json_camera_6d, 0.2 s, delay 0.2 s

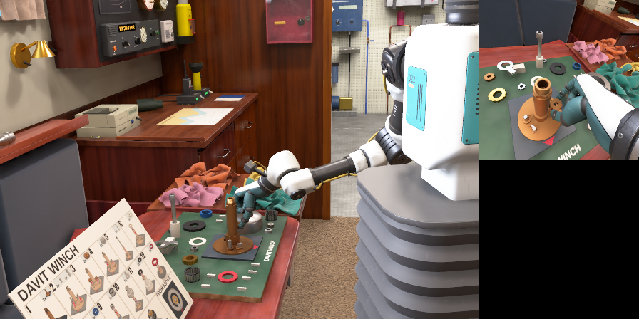R -6 180 1479, -30 95 4, -56 -21 80, 14, tips 14 27 124, 15 68 126, 6 44 67, -10 41 59, -21 40 54. Base. Camera 677, -4 -96 -28
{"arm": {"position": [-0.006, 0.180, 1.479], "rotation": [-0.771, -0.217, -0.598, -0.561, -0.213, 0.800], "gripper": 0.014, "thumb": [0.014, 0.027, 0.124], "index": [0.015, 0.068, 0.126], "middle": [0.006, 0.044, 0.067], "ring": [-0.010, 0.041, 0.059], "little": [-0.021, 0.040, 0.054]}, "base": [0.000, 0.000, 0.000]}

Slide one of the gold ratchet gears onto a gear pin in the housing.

{"arm": {"position": [-0.008, 0.185, 1.483], "rotation": [-0.772, -0.216, -0.597, -0.559, -0.215, 0.801], "gripper": 0.000, "thumb": [0.016, 0.033, 0.123], "index": [0.015, 0.062, 0.125], "middle": [0.006, 0.044, 0.067], "ring": [-0.010, 0.041, 0.060], "little": [-0.022, 0.040, 0.054]}, "base": [0.000, 0.000, 0.000]}
